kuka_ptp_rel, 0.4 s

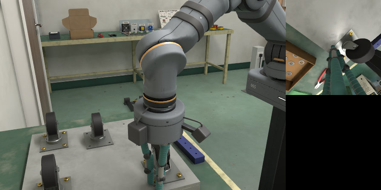R joints -45 28 49 78 -24 65 5, 596 210 825, -1 -10 -99, -3 -99 10, 14. Torso joints 695. Base. Camera 754 651 1215, -26 -90 -36, -96 29 -2

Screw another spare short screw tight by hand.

PTP_REL {A1 -1.30, A2 4.34, A3 4.94, A4 -10.64, A5 0.34, A6 10.46, A7 39.54}
GRIP(0.3)
